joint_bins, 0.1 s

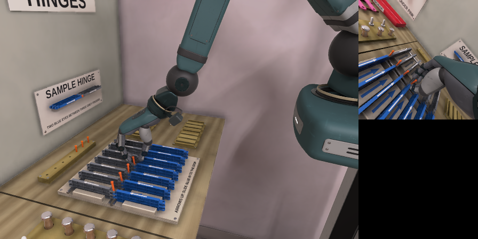R joints -21 39 124 -20 0, 517 194 62, 0 0 -100, 93 36 0, 15, tips 15 32 124, 24 62 125, 7 62 125. Torso joints 635. Base. Camera 215 647 414, 34 -85 -41, -92 -39 4

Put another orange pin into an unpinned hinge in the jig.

129 126 126 132 128 41 128 128 128 128 128 128 128 128 128 128 128 128 128
